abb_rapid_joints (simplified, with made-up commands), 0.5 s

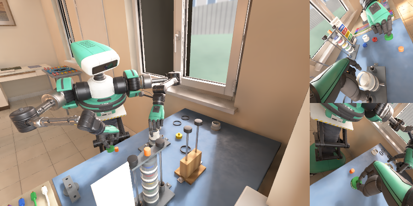R joints 104 32 -82 89 122 -86 -74, 482 -28 95, 1 -1 -100, -65 76 -1, 0, tips 15 36 124, 16 58 125, 7 45 63, -10 42 57, -22 41 51. L joints 116 80 -92 128 87 -58 15, 488 205 112, 0 -2 -100, -82 58 -1, 45, tips 15 -5 124, 15 -87 125, 7 -44 65, -10 -43 57, -22 -41 52. Torso joints 126. Base. Camera 1146 -37 583, -85 33 -41, 38 92 -5
T_ROB_R: MoveAbsJ [104.0,31.8,-82.5,88.7,122.3,-85.9,-73.5], v10, fine, tool0;
T_ROB_R: g_MoveTo 0.5;
T_ROB_R: Set_thumb [15.0,36.1,123.7];
T_ROB_R: Set_index [16.3,58.1,124.9];
T_ROB_R: Set_middle [6.6,45.2,62.9];
T_ROB_R: Set_ring [-10.0,41.7,56.6];
T_ROB_R: Set_little [-21.6,41.1,51.3];
T_ROB_L: MoveAbsJ [115.6,80.1,-91.9,127.8,87.3,-57.8,15.0], v10, fine, tool0;
T_ROB_L: g_MoveTo 45.3;
T_ROB_L: Set_thumb [15.0,-5.4,124.1];
T_ROB_L: Set_index [15.2,-87.4,125.4];
T_ROB_L: Set_middle [6.6,-44.1,65.2];
T_ROB_L: Set_ring [-10.0,-42.5,57.0];
T_ROB_L: Set_little [-22.1,-41.4,51.7];
Set_torso [125.6];
Set_base [0.0,0.0,0.0];

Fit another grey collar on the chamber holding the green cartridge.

T_ROB_R: MoveAbsJ [115.9,21.8,-89.0,95.7,105.6,-57.1,-12.1], v300, fine, tool0;
T_ROB_R: g_MoveTo 0.0;
T_ROB_R: Set_thumb [16.1,44.7,121.2];
T_ROB_R: Set_index [17.2,49.0,122.3];
T_ROB_R: Set_middle [6.6,45.0,63.1];
T_ROB_R: Set_ring [-10.1,42.8,56.0];
T_ROB_R: Set_little [-21.5,41.8,50.5];
T_ROB_L: MoveAbsJ [117.3,101.1,-90.5,133.1,97.9,-61.3,-3.0], v200, fine, tool0;
T_ROB_L: g_MoveTo 49.1;
T_ROB_L: Set_thumb [15.0,-2.6,124.0];
T_ROB_L: Set_index [15.2,-90.5,125.3];
T_ROB_L: Set_middle [6.6,-43.7,73.0];
T_ROB_L: Set_ring [-9.9,-39.5,64.5];
T_ROB_L: Set_little [-20.8,-39.5,58.2];
Set_base [0.0,-0.1,0.0];
